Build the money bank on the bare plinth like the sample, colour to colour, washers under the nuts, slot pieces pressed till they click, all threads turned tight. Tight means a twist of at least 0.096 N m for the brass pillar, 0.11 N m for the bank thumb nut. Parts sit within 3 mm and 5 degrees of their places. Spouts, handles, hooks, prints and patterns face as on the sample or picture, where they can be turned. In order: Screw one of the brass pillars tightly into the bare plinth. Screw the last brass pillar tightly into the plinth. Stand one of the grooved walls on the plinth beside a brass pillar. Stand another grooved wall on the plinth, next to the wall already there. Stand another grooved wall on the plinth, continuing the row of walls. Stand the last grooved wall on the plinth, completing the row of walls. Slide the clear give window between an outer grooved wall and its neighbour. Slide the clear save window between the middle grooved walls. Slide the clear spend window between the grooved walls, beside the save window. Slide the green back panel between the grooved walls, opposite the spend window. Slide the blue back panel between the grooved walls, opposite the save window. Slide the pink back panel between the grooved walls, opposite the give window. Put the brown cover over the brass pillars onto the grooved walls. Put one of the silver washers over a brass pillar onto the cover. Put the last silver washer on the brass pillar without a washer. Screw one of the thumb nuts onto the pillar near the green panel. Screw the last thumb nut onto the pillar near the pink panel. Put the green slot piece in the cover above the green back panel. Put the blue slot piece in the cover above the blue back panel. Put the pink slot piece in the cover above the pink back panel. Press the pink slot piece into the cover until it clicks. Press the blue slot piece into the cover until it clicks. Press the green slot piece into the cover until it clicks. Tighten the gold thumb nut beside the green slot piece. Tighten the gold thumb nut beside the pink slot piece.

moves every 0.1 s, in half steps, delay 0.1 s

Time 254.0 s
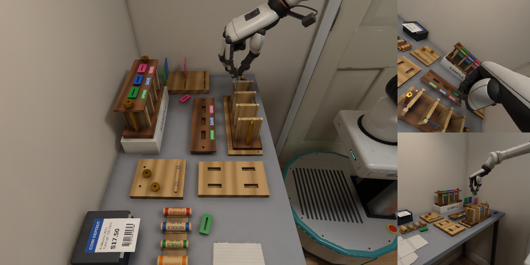C547 R527597400494600508400494499000t522556676i533576678m510575678r486560580l470556575e668526397

R561488428500500498500
R557502431502500498500
R539518452
R520528475
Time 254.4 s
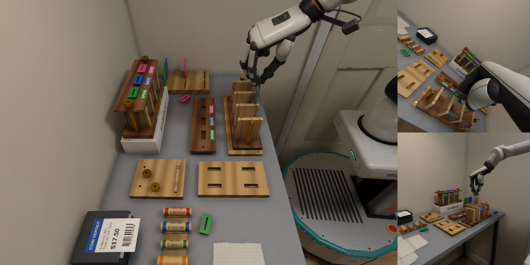C547 R539597386494599509400494499000t522556676i533576678m510575678r486560580l470556575e679527399

R507522492498498496500
hold
hold
hold
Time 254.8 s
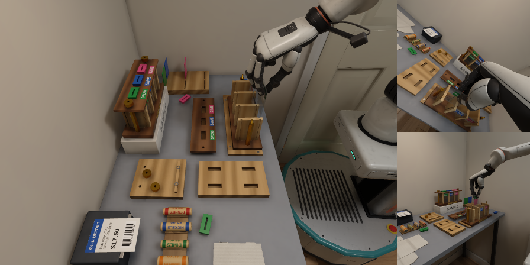C547 R540600385495599509400495498000t522556676i533576678m510575678r486560580l470556575e679527399

hold
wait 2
R500498504
hold
hold
